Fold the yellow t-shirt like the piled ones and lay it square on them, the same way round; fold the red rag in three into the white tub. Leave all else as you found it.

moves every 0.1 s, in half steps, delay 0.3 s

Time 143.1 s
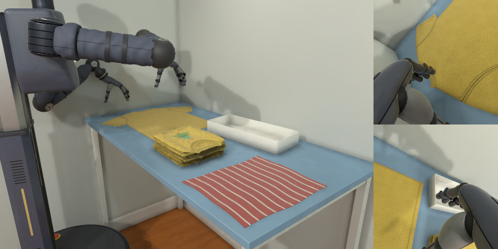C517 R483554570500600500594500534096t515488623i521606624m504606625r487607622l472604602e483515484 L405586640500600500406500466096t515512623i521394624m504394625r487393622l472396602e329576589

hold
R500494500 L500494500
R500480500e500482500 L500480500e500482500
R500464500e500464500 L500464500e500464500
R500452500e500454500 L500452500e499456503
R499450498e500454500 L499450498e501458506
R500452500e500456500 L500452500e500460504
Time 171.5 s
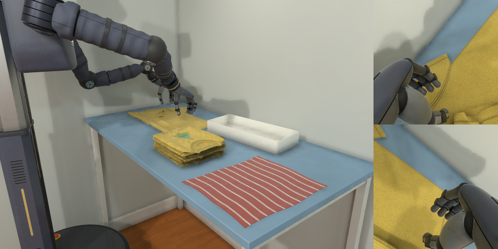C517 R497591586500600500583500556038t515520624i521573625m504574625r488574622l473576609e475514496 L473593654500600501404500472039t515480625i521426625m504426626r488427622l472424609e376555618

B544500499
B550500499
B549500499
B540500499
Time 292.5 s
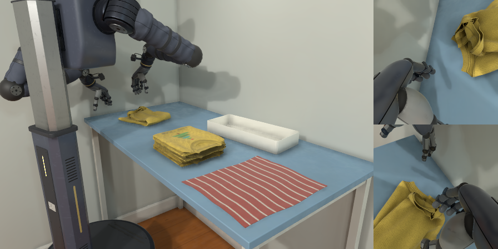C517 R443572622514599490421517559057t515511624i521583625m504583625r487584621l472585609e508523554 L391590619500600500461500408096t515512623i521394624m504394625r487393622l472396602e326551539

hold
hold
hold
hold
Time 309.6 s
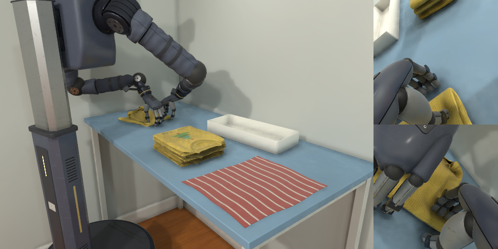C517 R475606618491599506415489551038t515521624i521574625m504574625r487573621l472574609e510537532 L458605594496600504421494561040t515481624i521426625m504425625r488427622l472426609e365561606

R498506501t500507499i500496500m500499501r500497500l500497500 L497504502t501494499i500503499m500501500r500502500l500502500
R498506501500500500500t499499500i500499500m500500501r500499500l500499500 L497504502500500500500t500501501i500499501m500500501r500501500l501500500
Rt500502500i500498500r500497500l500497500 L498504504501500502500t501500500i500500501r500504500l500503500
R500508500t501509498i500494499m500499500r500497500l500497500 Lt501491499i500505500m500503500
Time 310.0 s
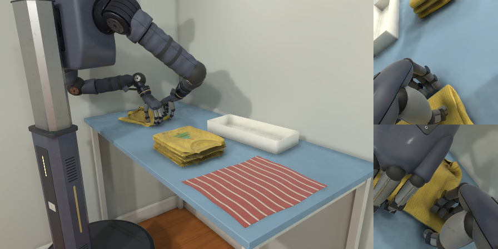C517 R474606619490599507415488551032t515525624i521572625m504572624r487570621l472572609e510537532 L458605594495600504421494561032t515476624i521430625m504428625r488430622l472428609e364561607

R498508501t500502501i500496500m500497501 L498504501t500498501i500505500m500505500l500503500
R498506501498500501500t500500501i500496500m500497501r500499500 L497504502m500505500
R500508500t499498501i500496500m500497501r500498500l501498500 L497504502t500498501i500503500m500505500r500502500l500503500
R500508500t500503499i500499500m499500500r500497500l501497500 L498506504501500502500t501497499i500503499m500501499r500505500l500505500
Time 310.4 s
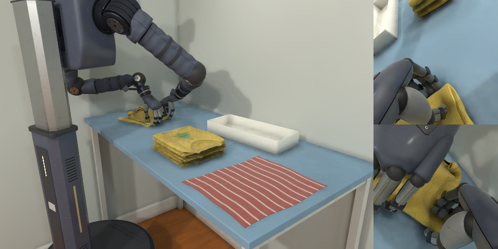C517 R474606619490599507415487551024t516530623i521569625m504569624r487567622l472568609e510538532 L457606595495600505421493561027t515472623i521432625m504429625r488433622l472431609e364561607

R500508500500500500500t501514496i499494498m500498499r500496500l500497500 L498506504t502486496i500509498m500504499r500505500l500505500
R500510500t502523492i499489496m500495498 L497506502t503476492i500514496m500506498r500504500l500504500
R500508500t503526489i499486495m500494498l500499500 L497504502t503474490i500514495m500507498
R500506500t502520491i500487496 L498502501498500501500t503479491i499512496m500506498r500502500l500502500
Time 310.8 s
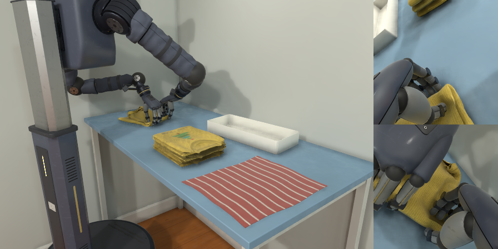C517 R473606619489599507415487551021t515530624i521566625m504566625r487564622l473566609e509538532 L457606595494600506421492561020t515470624i521436625m504434625r488437622l472435609e364561607

R500508500t502515493m500495499l500499500 L498504501i499513496r500503500l500502500
R500508500500500500500r500499500 L499504503501500502500i499514495m500505498l500502500
R500508500t502515493i499487496m500494499r500498500l500498500 L498504504t503483493i500515495m500506499r500503499l501502500
R498508501498500501500t502516493 L497504502t503482492i499516494l501502500
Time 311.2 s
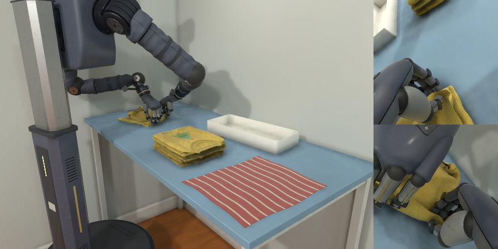C517 R472606620488599508415486551004t516544620i521563624m504564623r487562622l472564609e509538532 L456606596494600505421492561003t515457620i521440624m504438624r488440622l472438609e364561607

Ri499486496m500494499r500498500 L495506503m501506498r500503499l500502500
R498508501t502517493r500498500l500499500 L495506503499500503500t503481491i499517494m501507498r500503500l500502500
R498508501500500500500t502517492m501494498l500498500 Ll500502500
R498508501t502518491i500485495m501494498r500498500 L496506505501500502500
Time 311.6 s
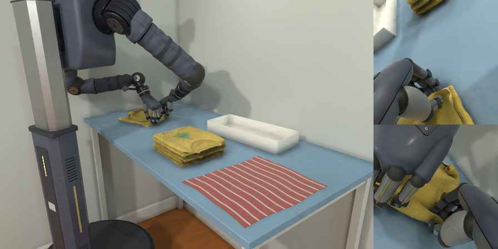C517 R472606620487599508415485551003t516544620i520562624m504562624r487561622l472562609e509538532 L456606596493600506421491561002t515457621i520440625m504439624r488442622l473441609e363561608

Lt503480490i499517493m500507497r500502500l500501500
R497506499498500501500m500494498 Lt503479490i499518493l500501500
L497506502
Rt502519491l500499500 Lr500502499
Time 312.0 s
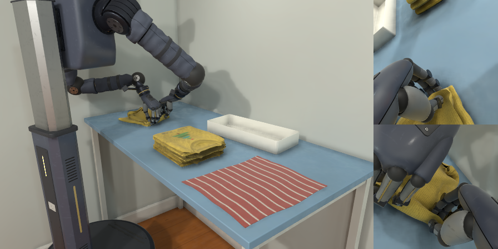C517 R472606620487599509415484551003t516544621i521562625m504561624r487559622l472560609e509539532 L455606597493600507421490561002t515457621i521441625m505440625r487444622l473443609e363560608

Rm500493498r500498500 Lm500507497
Ri499485495 L497508502
Ri499484495
R500508500l500499500
Ll500501500
Rt502520490i499484494m501493497r500498499
hold
